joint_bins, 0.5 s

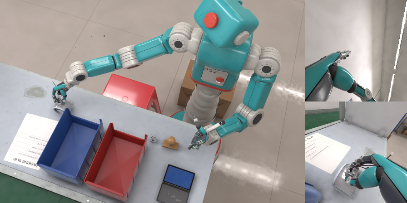R joints 23 48 33 47 29 -49 53, 317 -552 73, 59 11 -80, 0 -99 -14, 22, tips 10 15 82, 16 47 83, 4 47 83, -6 26 44, -14 25 39. L joints 28 9 -38 97 26 36 103, 354 -18 319, -10 -62 78, -91 -25 -32, 63, tips 10 25 70, 14 -89 70, 3 -88 71, -8 -88 68, -20 -83 55. Torso joints 327. Camera 759 -38 1228, -44 -13 -89, -33 94 3

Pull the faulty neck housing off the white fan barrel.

128 128 128 128 128 128 128 19 130 140 124 127 120 127 127 120 126 128 128 126 128 128 126 128 128 128 128 128 128 128 255 128 128 128 128 128 128 128 128 128 128 128 128 128 128 128 128
